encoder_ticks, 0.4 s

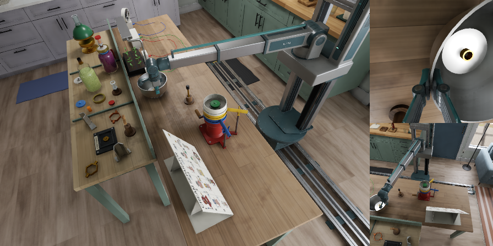R joints 10 90 265 265 -8 -88 -9, 1026 -201 94, 1 -15 -99, -1 -99 15, 3. Torso joints 629. Camera 1167 917 1071, -16 -62 -77, -93 36 -9
2159,3072,265,265,1953,1045,1942,3,629

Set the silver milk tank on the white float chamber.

2135,3118,255,255,1949,995,1958,0,629
